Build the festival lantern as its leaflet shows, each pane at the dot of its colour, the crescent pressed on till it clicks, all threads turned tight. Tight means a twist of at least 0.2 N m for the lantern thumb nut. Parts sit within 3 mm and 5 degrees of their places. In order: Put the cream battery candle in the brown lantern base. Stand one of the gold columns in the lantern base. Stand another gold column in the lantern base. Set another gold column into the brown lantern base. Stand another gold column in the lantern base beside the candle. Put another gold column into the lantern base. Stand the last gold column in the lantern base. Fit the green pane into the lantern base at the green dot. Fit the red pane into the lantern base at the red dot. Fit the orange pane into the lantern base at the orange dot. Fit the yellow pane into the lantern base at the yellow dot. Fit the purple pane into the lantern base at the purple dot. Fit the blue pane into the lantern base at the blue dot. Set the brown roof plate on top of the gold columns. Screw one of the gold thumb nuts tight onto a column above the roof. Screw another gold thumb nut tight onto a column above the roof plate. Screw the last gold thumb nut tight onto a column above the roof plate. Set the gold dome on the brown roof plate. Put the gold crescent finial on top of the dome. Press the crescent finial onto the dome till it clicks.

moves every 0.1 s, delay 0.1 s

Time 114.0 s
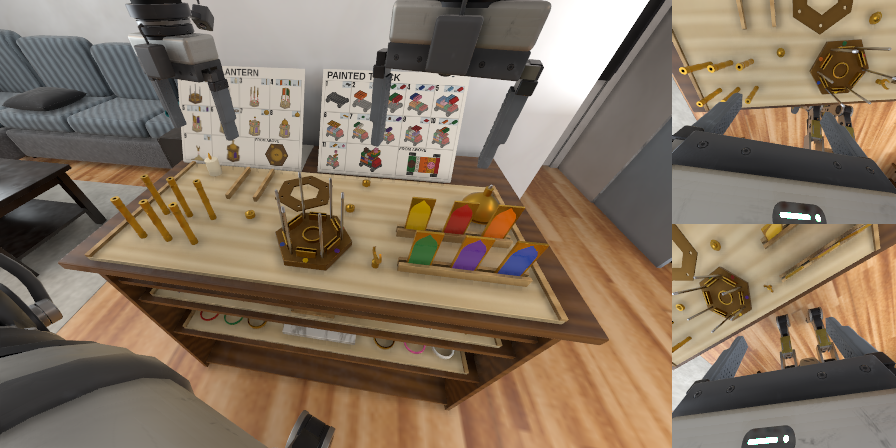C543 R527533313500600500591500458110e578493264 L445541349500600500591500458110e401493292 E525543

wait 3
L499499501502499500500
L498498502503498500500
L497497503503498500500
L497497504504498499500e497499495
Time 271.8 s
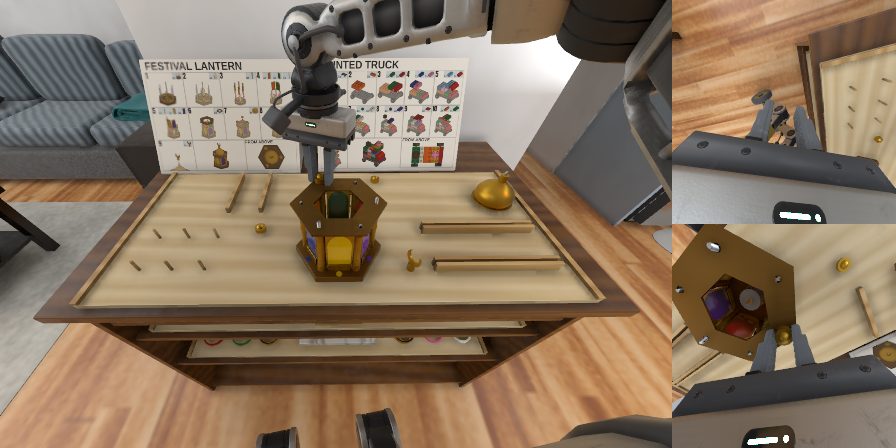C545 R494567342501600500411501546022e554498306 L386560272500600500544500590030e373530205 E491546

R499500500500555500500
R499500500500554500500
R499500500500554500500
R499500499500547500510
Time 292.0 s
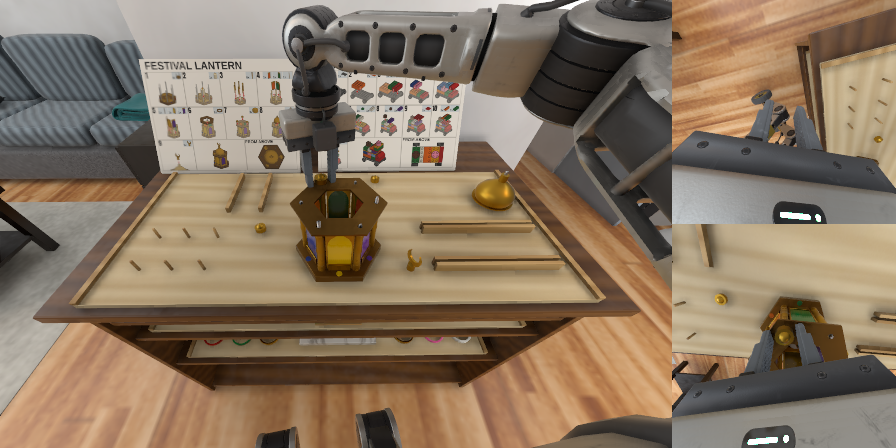C545 R493568342500600500594500534032e559513311 L386559272500600500544500590030e373530205 E491546

R500500500
R500500500500504500482
R500500500500522500500
R500500500500541500500
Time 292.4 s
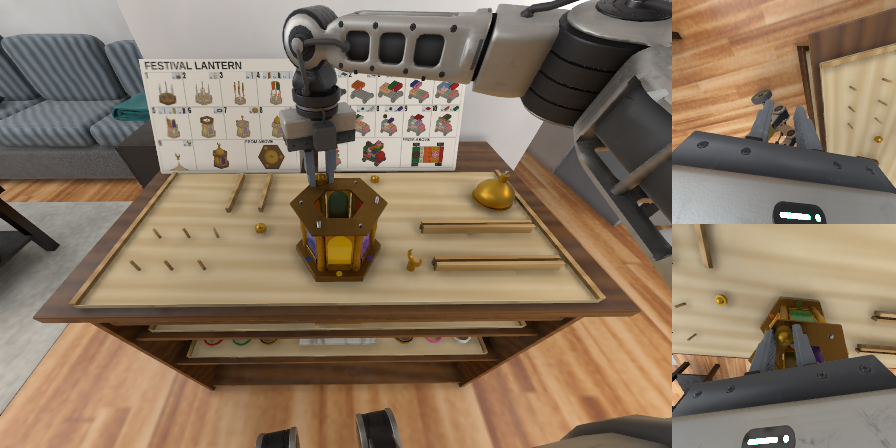C545 R494568342500600500596500529024e559513311 L386559272500600500544500590030e373530205 E491546

R500500500500550500500
R500500500500551500500e498493499
R500500500500551500500
R500500500500552500500
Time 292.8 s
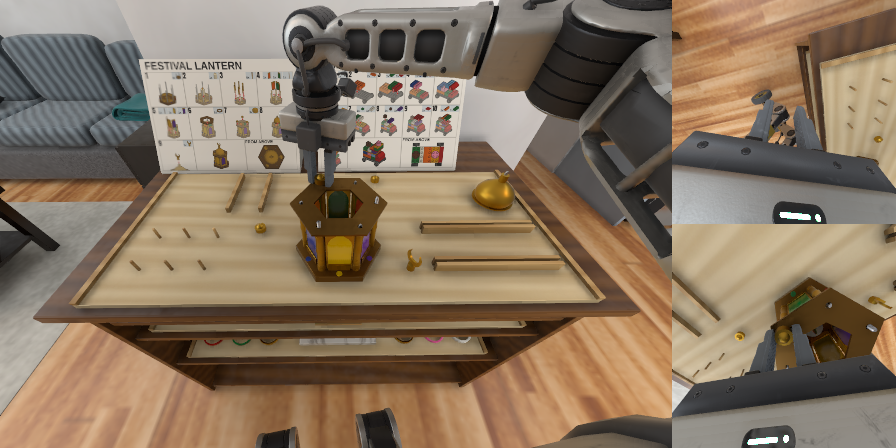C545 R493568342500600500590500456024e558511311 L386560272500600500544500590030e373530205 E491546

R500500500500552500500
R500500500500552500500
R500500500500552500500e498492498
R500500500500551500500
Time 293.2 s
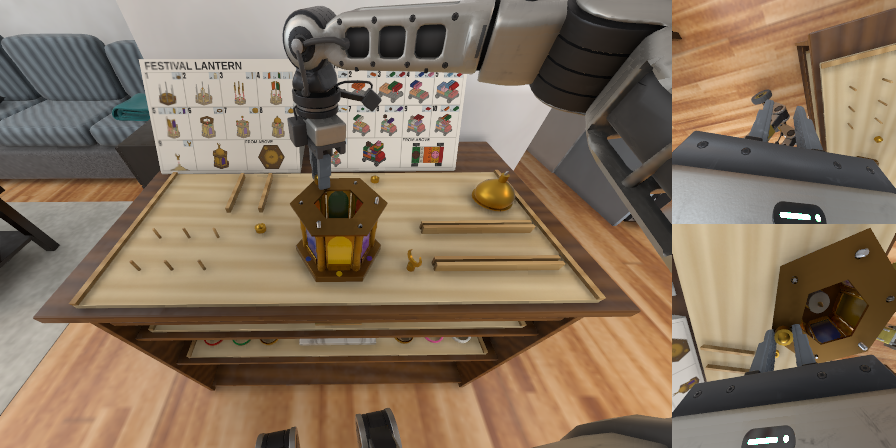C545 R493568342500600500541500409024e558509310 L386560272500600500544500590030e373530205 E491546

R500500500500551500500
R500500500500552500500
R500500500500552500500
R500500500500551500500
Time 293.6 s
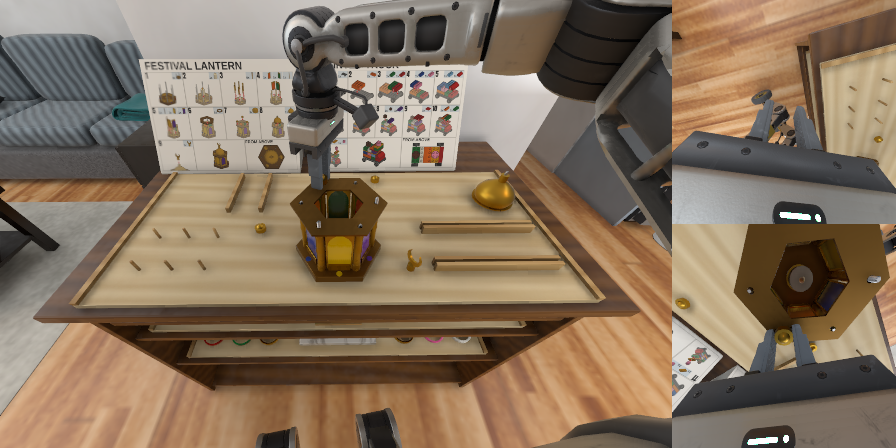C545 R494568342500600500455500411024e557506309 L386560272500600500544500590030e373530205 E491546

R500500500500551500500e497491497
R500500500500551500500
R499500500500549500500
R499500499500546500500
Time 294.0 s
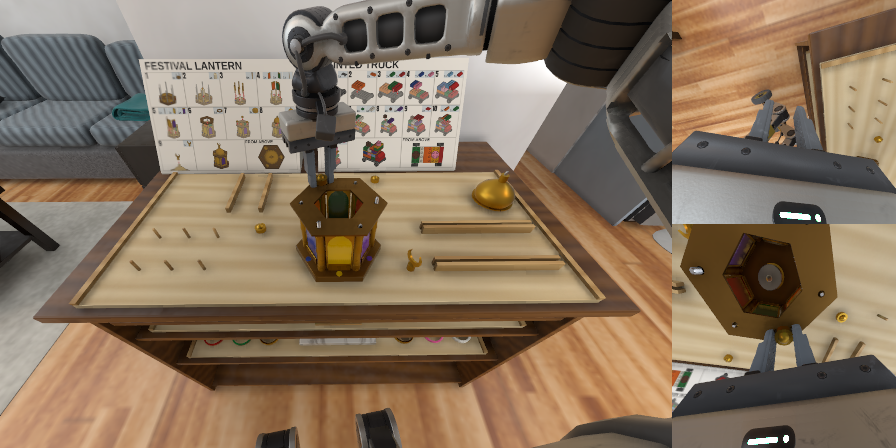C545 R494568342501600500405501468024e556503308 L386560272500600500544500590030e373530205 E491546

R499500499500544500500
R499500499500544500500e496491496
R499500500500544501500
R499500500500544501500
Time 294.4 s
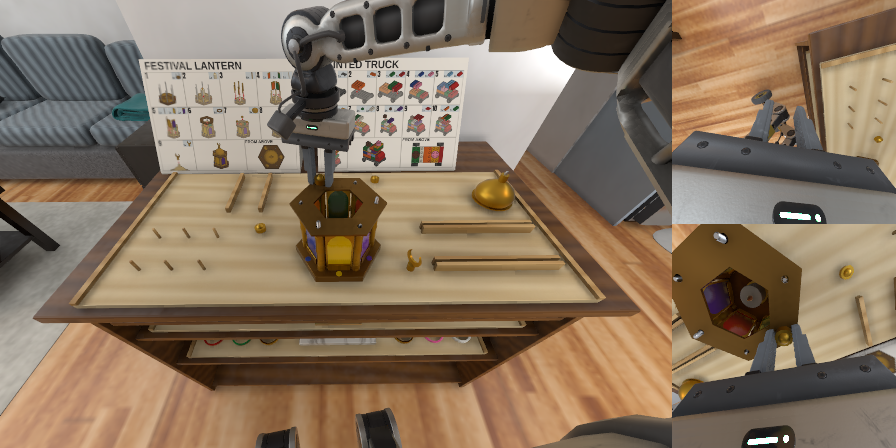C545 R493568342501600500406501535023e555500307 L386560272500600500544500590030e373530205 E491546

R500500500500545500490
R500500500500542500500
R500500500499527500500
hold
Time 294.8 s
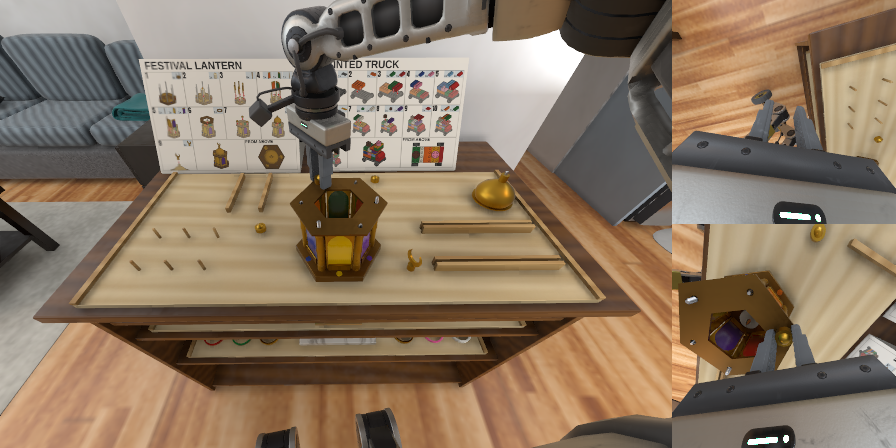C545 R493568342501600500442500582023e554497306 L386559272500600500544500590030e373530205 E491546

R500500501500503500500
hold
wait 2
R501500500500502500513
hold
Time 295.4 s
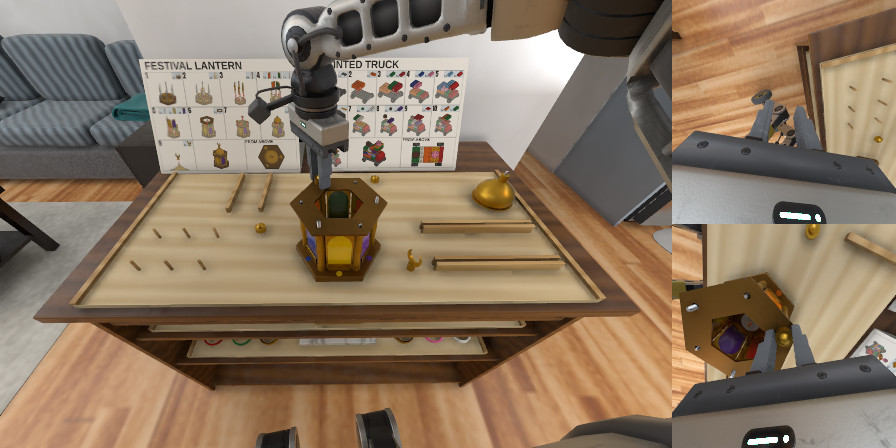C545 R493568342500600500445501584023e553497306 L386559272500600500544500590030e373530205 E491546

R500500500
hold
hold
hold
R500488500 L510504509500490500500
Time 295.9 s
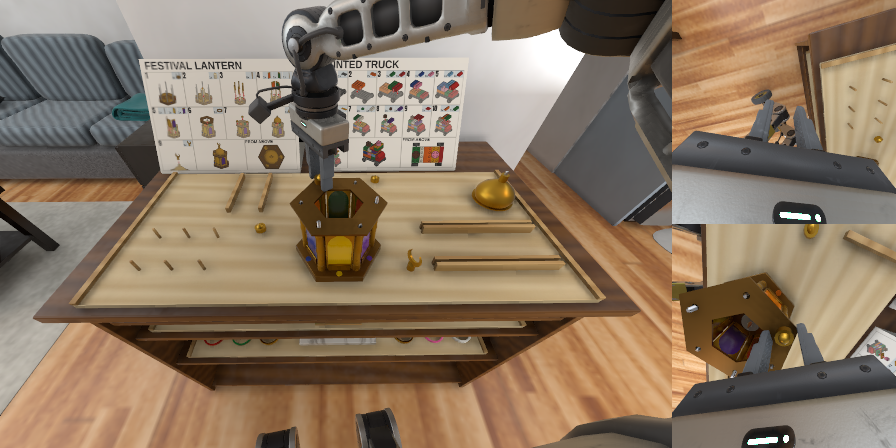C545 R493568342500600500447501585036e553497305 L386559272500600500544500590030e373530205 E491546

R501477500500497500500 L520509520500480500503
R509474497500487500500 L528513528500472500500
R518479493500476500500 L533516532500466500500
R526488491500466500500 L535516533500464500500
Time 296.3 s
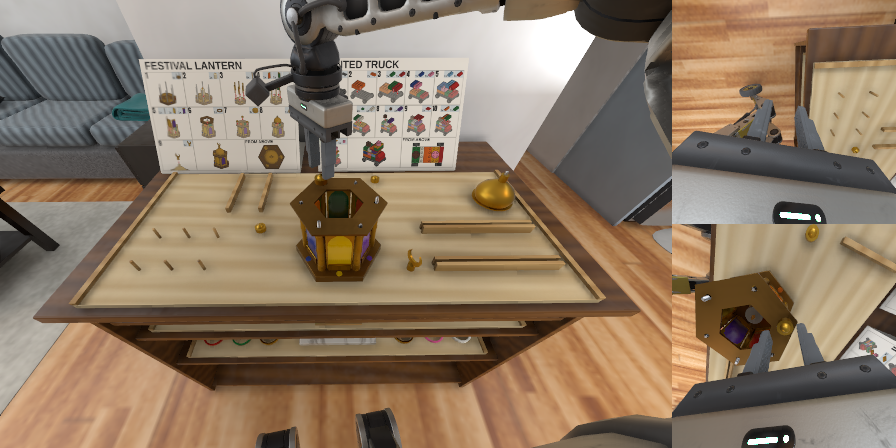C545 R495560341501600500440501580036e556494304 L394563279500600500519500598033e372527213 E491546

R531498489500458500500e535498495 L535516534500464500500
R533501488500455500500 L535516535501463500500
R533501488500454500500 L535516534501463500503e509493545
R533501488500454500500 L535516534500464499500e513493546
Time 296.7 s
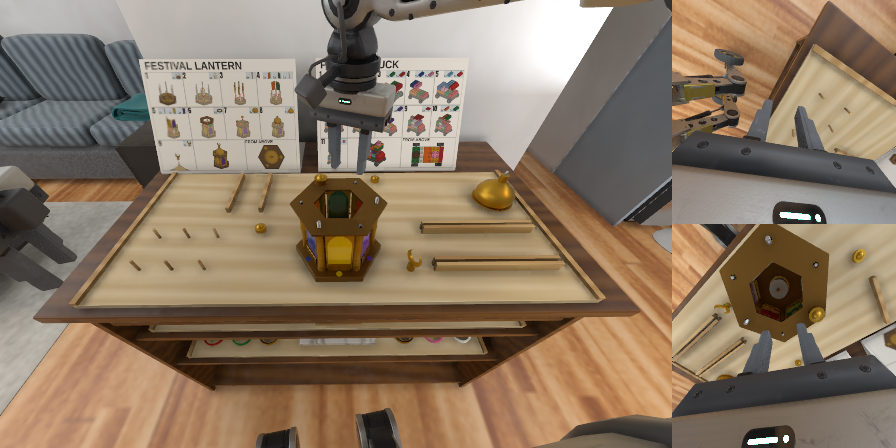C545 R508558337500600500405500532036e570493302 L409570294500600500464500593033e373523233 E491546

R533502488500454500500 L535515534501464500500e516494545
R533502488500454499500 L535516534501463500500
R533501488500454499500 L534516534501463500500
R533501488500455500500 L534516534500464500500
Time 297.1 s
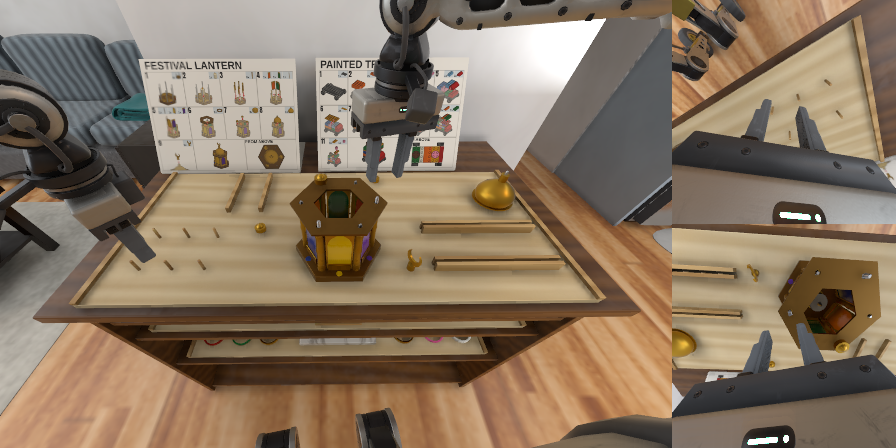C545 R523558331500600501407500462036e586497298 L425577310500600500420500561036e380521253 E491546

R533501488500455500500e531511484 L535516534501464500500
R533501488500454499500e529510483 L535516534501463500500
R533501488499454499500e528512482 L534516534501463500503
R533502488499454500500e527515481 L534516534501464500500
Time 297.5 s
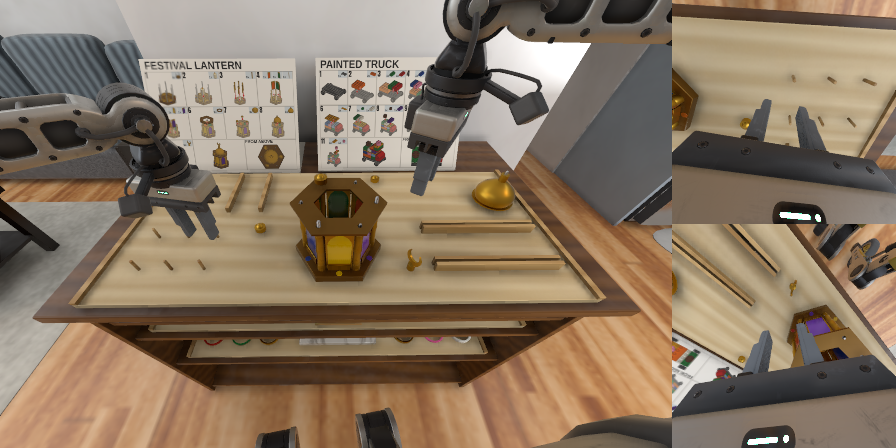C545 R537558326500600501453501412036e601502291 L440585325500600500400500509036e392523272 E491546

R533501488500454500500e526516479 L534516532500465500500
R533501488500454500500e525515477 L529513528500470500500
R532501488500454500500 L522510522501477500500
R532501488500454499500 L511505512501487500500
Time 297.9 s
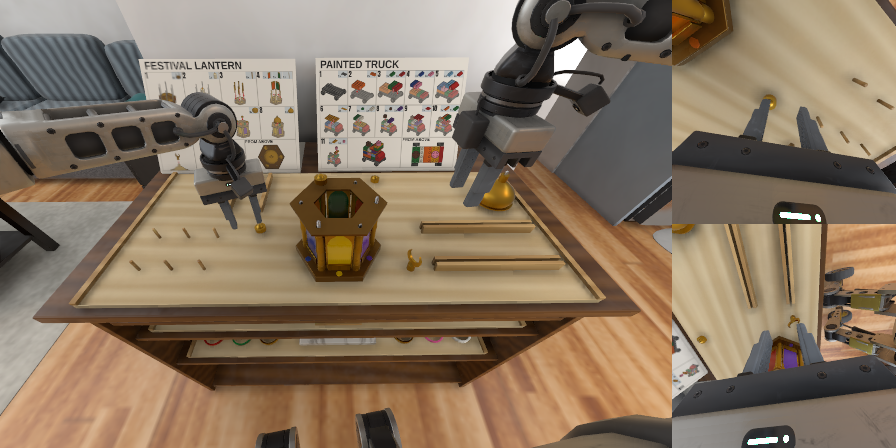C545 R550559322500600500513500401036e613509281 L453591337500600499407499464039e409526285 E491546

R532501488500455499500
R529501489500459499500
R524501491500466499500
R514501495500480500500
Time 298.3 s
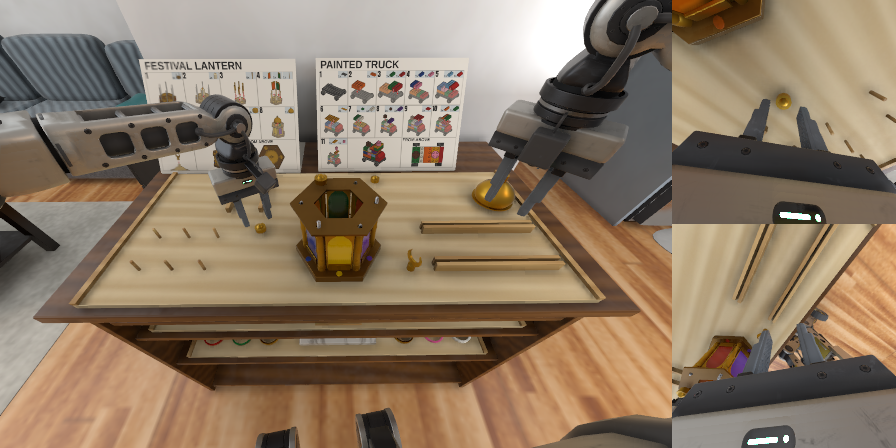C545 R566560316500600501578500437036e622517271 L458593342500600500414500449039e412527287 E491546

hold
L500500500
hold
L500501500
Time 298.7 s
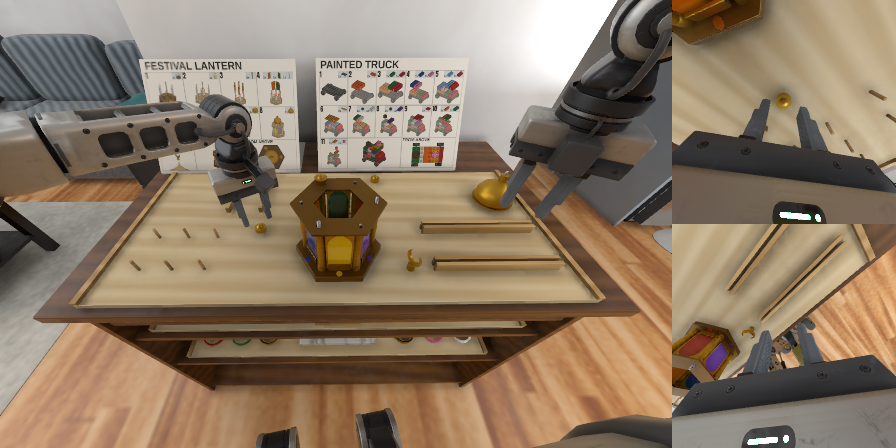C545 R570560314500600501587500452036e623519268 L458593342500600500414500449039e412527287 E491546

L500509500
L500517501
L500519501500499499500
L500517500
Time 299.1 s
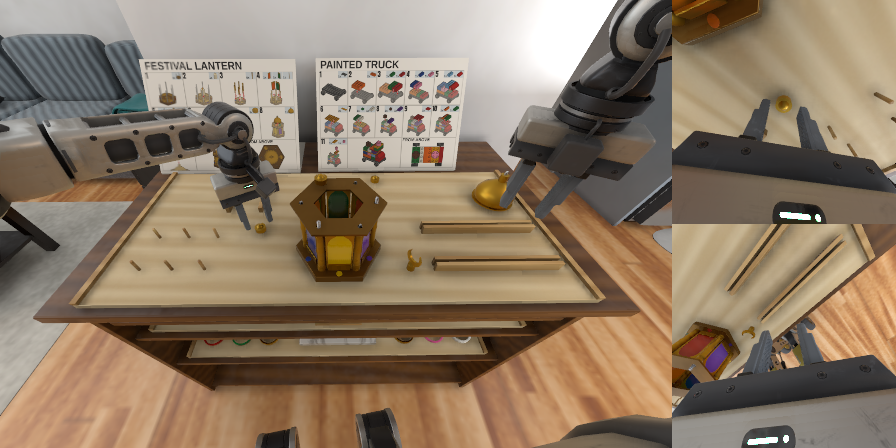C545 R570560315500600500587500451036e623519268 L458597342500600500414500449039e413529287 E491546

L500510500
L500504500
hold
L500500500500500500481
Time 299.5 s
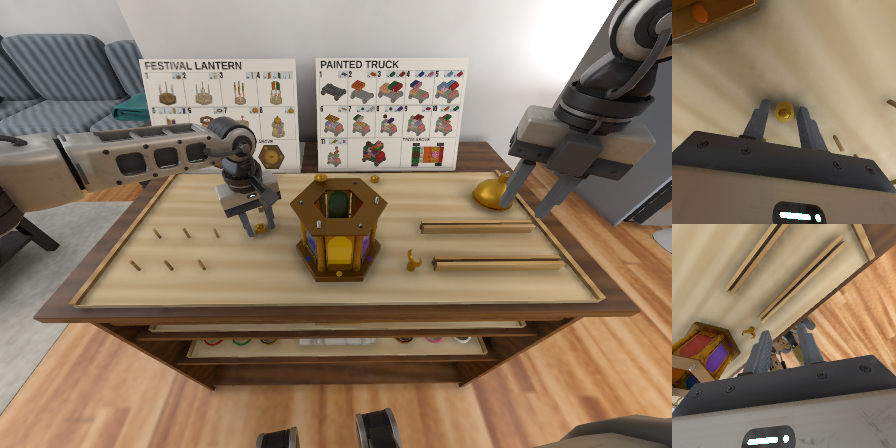C545 R570560315500600500587500451036e623519268 L458602342501600500414500448039e413532287 E491546

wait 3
L500500500500500500495
hold
hold
L500487500
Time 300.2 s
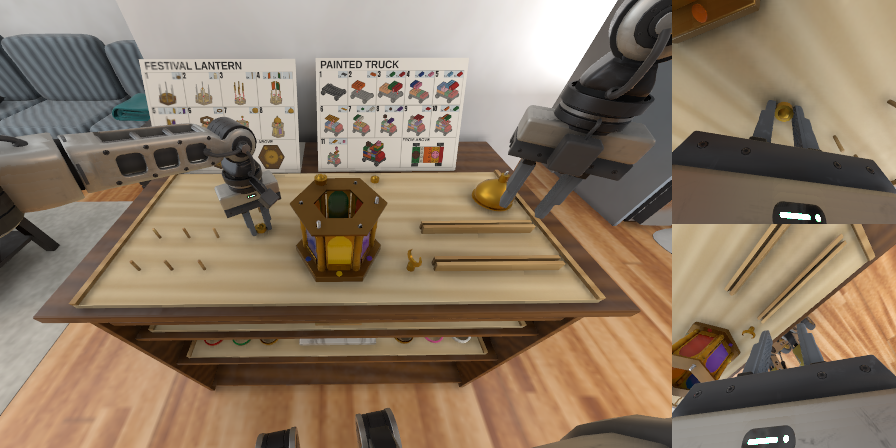C545 R570560315500600500587500451036e623519268 L458602342501600500415500448024e413532287 E491546

L500473500
L500460500
L500453500
L503449498
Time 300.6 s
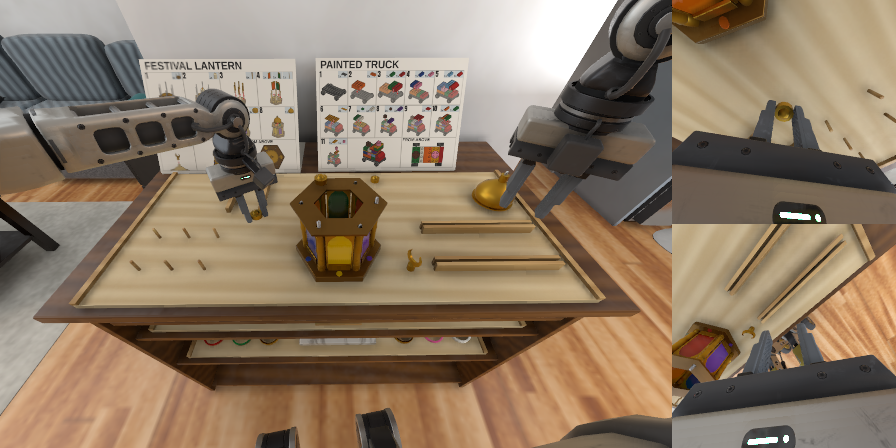C545 R570560315500600500587500451036e623519268 L458588342501600500415501448024e412527286 E491546

L508450494500499500500
L518458486500489501500
L528468478500478501500
L535478472499474500500e509481500
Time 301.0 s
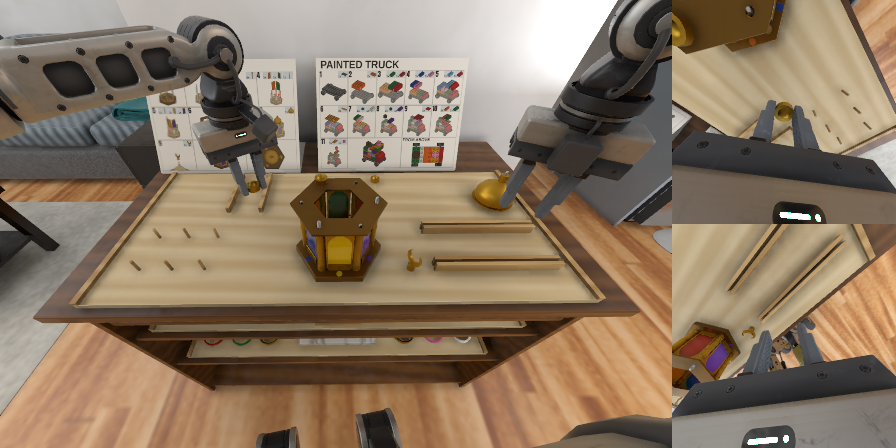C545 R570560315500600500587500451036e623519268 L463568338500600501421500438024e413517286 E491546

L539485469499473499500
L540489468500472500500
L540489469500472500500
L540491469500472499500
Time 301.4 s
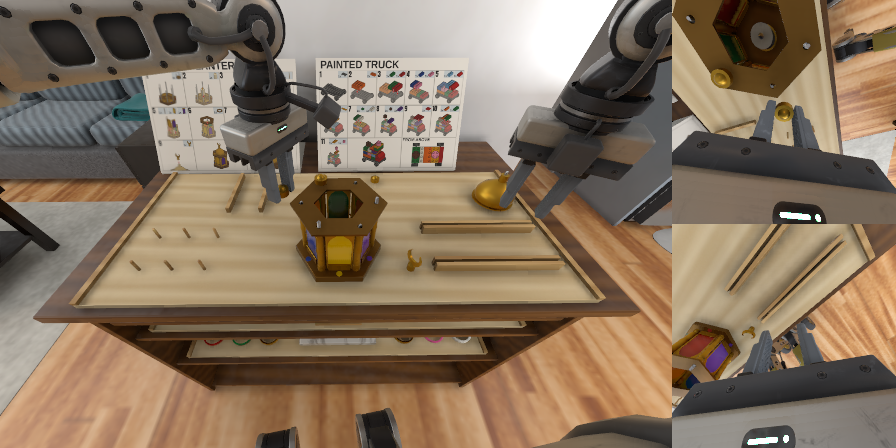C545 R570560315500600500587500451036e623519268 L481562324500600501453500412024e418509286 E491546

L537495471499473499500
L524505481499482500500
L511514492500493500500
L503512498
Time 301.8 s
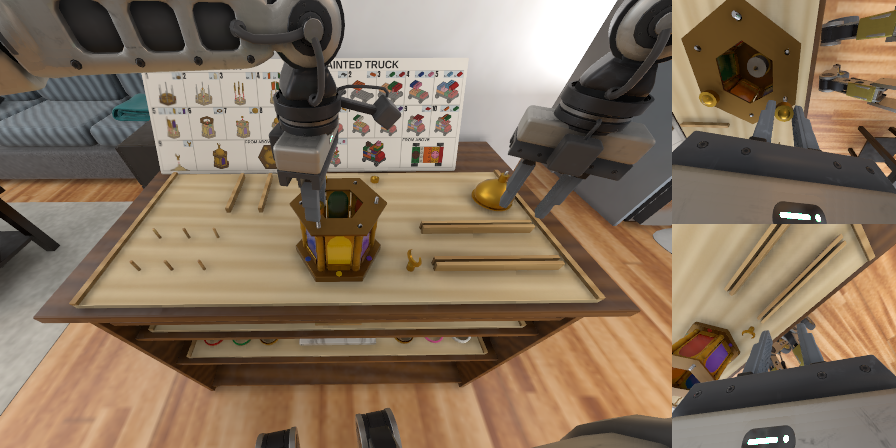C545 R570560315500600500587500451036e623519268 L494562314500600500483500402024e426505288 E491546

hold
hold
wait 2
L499502501
L498504501
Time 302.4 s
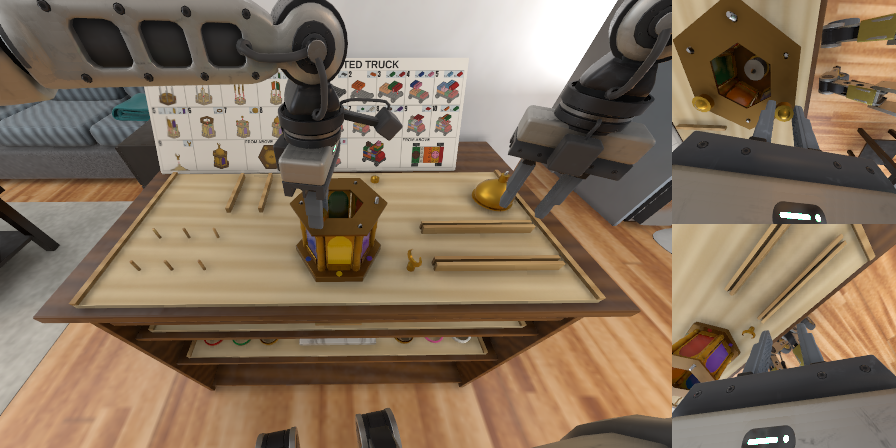C545 R570560315500600500587500451036e623519268 L494564313500600500483500401024e426506288 E491546

L499505500
L500506500
L500506500
L500505500
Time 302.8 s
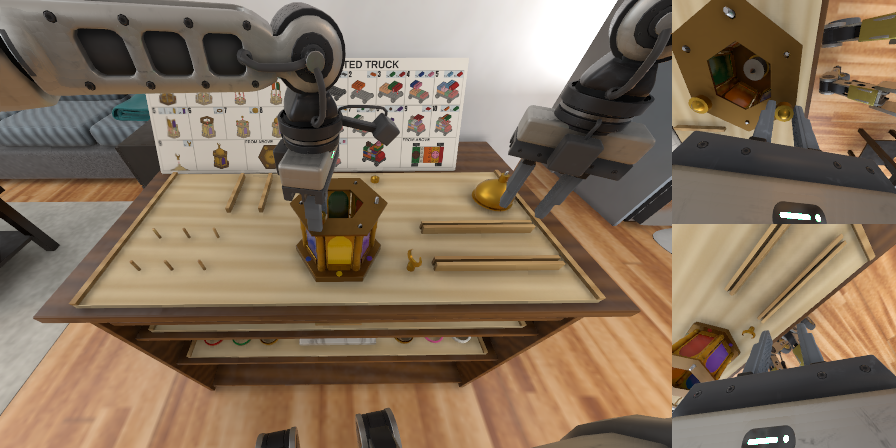C545 R570560315500600501587500451036e623519268 L494566314500600500483500401024e426507289 E491546

L500503500
L500501500500500500504
hold
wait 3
L500500500500523500500
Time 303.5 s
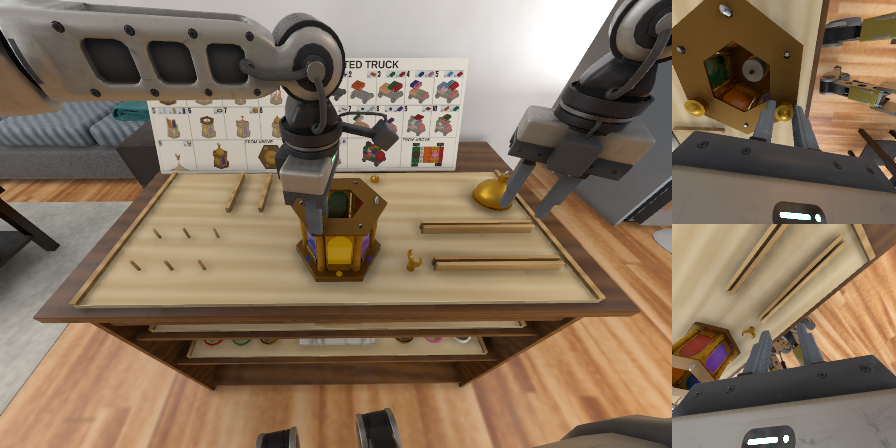C545 R570560315500600500587500451036e623519268 L494567314500600500483500401024e426508289 E491546

L500500500500547500500
L500499500500556500500
L500499500500556500500
L500499500500556500500
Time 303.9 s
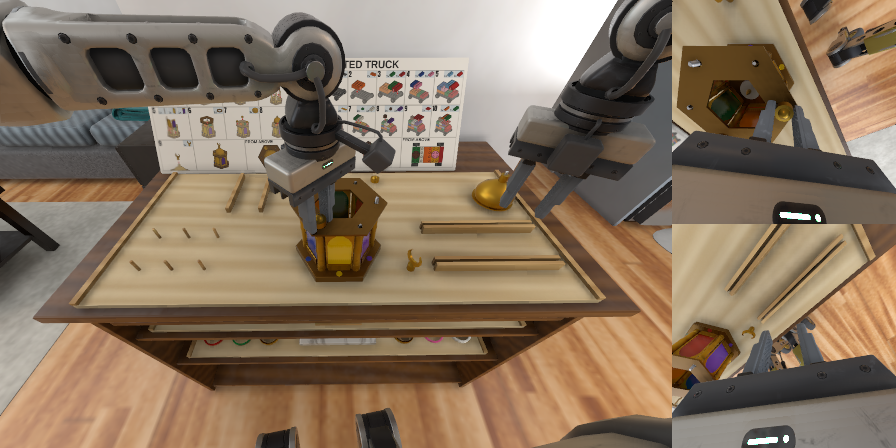C545 R570560314500600500587500451036e623519268 L494567314500600500425500434024e426510289 E491546

L500499500500556500500
L500499500500556500500
L500499500500557500500
L500499500500557500500
